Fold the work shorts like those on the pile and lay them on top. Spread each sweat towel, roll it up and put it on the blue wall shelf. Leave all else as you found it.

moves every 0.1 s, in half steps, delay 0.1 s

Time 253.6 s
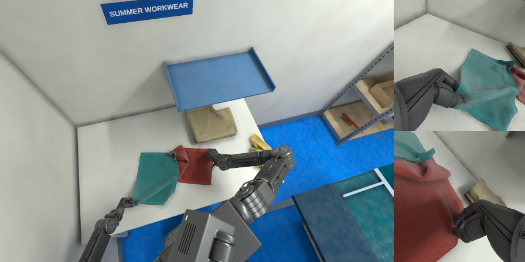C562 R534800359498600503452496588005t513532604i517550605m504549605r489545602l476545592e609716329 L433789293578557526553462424000t513466605i519454607m504457607r490462602l477460592e407726195

L499472512
L497454520
L498440526
L496430532
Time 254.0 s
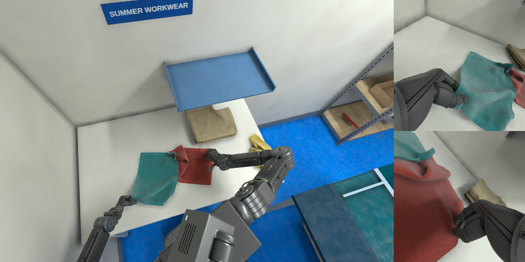C562 R534800359498600503452496588005t513532604i517550605m504549605r489545602l476545592e609716329 L432783296578557526553462424000t513466605i519454607m504457607r490462602l477460592e406725196

L496426534
L495426536
L495428538
L495428540
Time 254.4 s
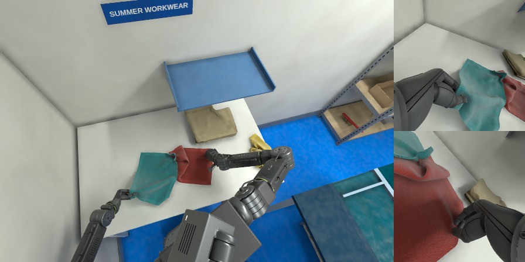C562 R534800359498600503452496588005t513532604i517550605m504549605r489545602l476545592e609716329 L431771302578557526553462424000t513466605i519454607m504457607r490462602l477460592e404722199

L495430542502500500500
L495430544504504502500
Rr500499500 L495432546506508502500
L493432549510516503500
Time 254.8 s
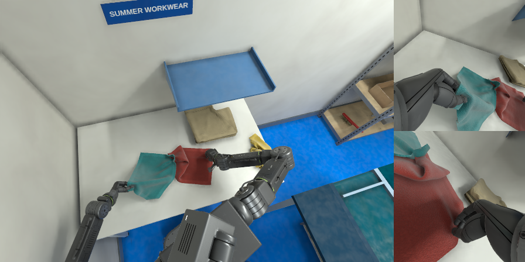C562 R534800359498600503452496588005t513532604i517550605m504549605r489545602l476545592e609716329 L430760309578557526552463423000t513466605i519454607m504457607r490462602l477460592e402721205

L494432551516522505500
L494434551521528507500
L494434551523530506500
L494436553523530506500
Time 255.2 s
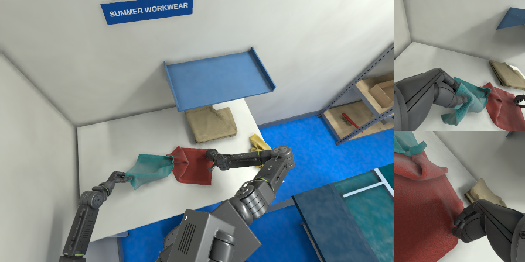C562 R534800359498600503452496588005t513532604i517550605m504549605r489544602l476545592e609716329 L429749318580557520541473413000t514467605i519454607m504457607r490462602l477460592e402722213

L494438555523530506500
L492440557521530507500
L492440559521530507500
L492440561523530506500
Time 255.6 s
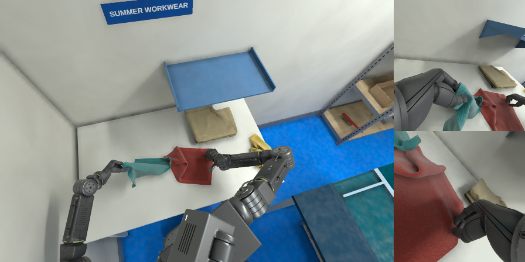C562 R534800359498600503452496588005t513532604i517550605m504549605r489544602l476545592e609716329 L427739327581558512526485405000t514467605i519454607m504457607r490462602l477460592e403722225

L494444561523530506500
L492446563523530506500
L493450565521528507500
L493452567514520505500e523464591
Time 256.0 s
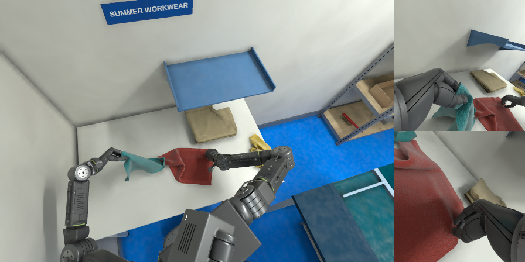C562 R534800359498600503452496588005t513532604i517550605m504549605r489544602l476545592e609716329 L425730338580560506509498400000t514467605i519454607m504458607r490462602l477460592e406720240

L493454567
L493458567
L491460569502500502500
L491462571
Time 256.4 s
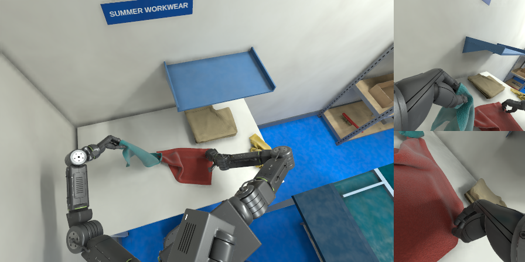C562 R534800359498600503452496588005t513532604i517550605m504549605r489544602l476545592e609716329 L424723349580560503503501400000t514467605i519454607m504458607r490462602l477460592e410713254

L491464571
L493470565
L492476557
L495482546
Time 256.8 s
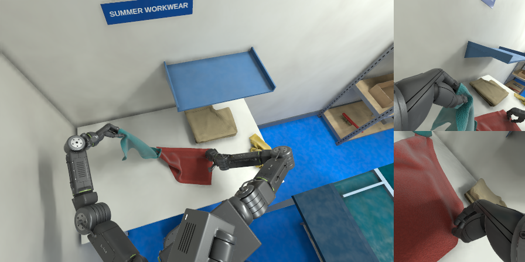C562 R534800359498600503452496588005t514532604i517550605m504549605r489544602l476545592e609716329 L422718360580560504503501400000t514467605i519454607m504458607r490462602l477460592e418703269

L500488528
hold
L502496500
R502504496
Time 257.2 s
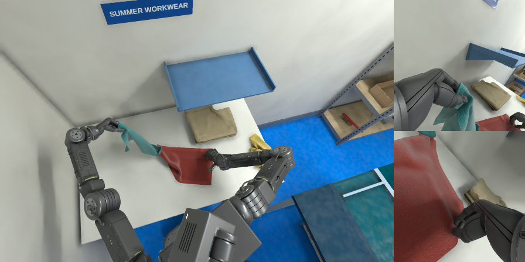C562 R534800359498600503452496588005t514532604i517549605m504549605r489544602l476545592e609716329 L422717365580560504504501400000t514467605i519454607m504458607r490462602l477460592e426695276

hold
hold
hold
hold
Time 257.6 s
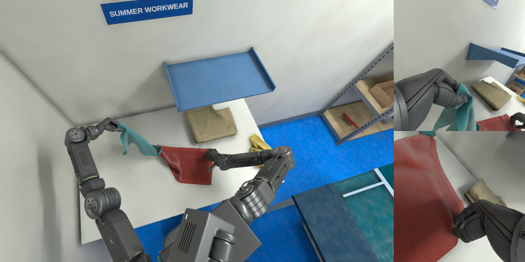C562 R534800359498600503452496588005t514532604i517550605m504549605r489544602l476545592e609716329 L422717365579561504504501400000t514467605i519454607m504458607r490462602l477460592e426694277

hold
hold
hold
hold
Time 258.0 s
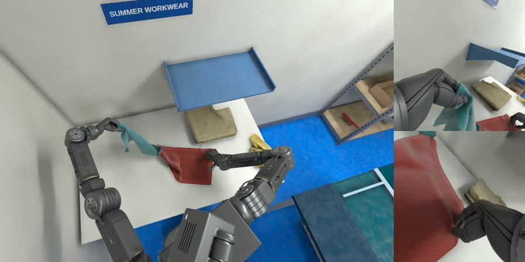C562 R534800359498600503452496588005t514532604i517550605m504549605r489544602l476545592e609716329 L422717365579561504504501400000t514467605i519454607m504458607r490462602l477460592e426694277

hold
hold
hold
hold
